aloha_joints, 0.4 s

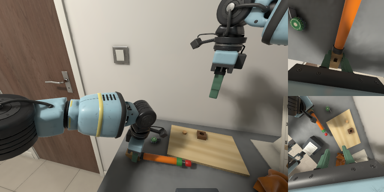R joints 162 28 -115 72 -56 98 159, 567 -219 311, 1 0 -100, 86 -52 1, 40. L joints 130 7 -109 77 99 -82 145, 556 32 33, 3 14 -99, -98 21 0, 28. Torso joints 354. Base. Camera 224 0 465, 90 0 -45, 0 -100 0
[2.278, 0.128, -1.904, 1.351, 1.722, -1.425, 2.536, 0.26, 2.830, 0.492, -2.010, 1.251, -0.971, 1.709, 2.776, 0.36, 0.354, 0.000, 0.000, 0.000]

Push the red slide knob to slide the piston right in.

[2.248, 0.109, -1.949, 1.337, 1.699, -1.396, 2.544, 0.00, 2.827, 0.489, -2.011, 1.244, -0.971, 1.710, 2.773, 0.36, 0.353, 0.000, 0.000, 0.000]
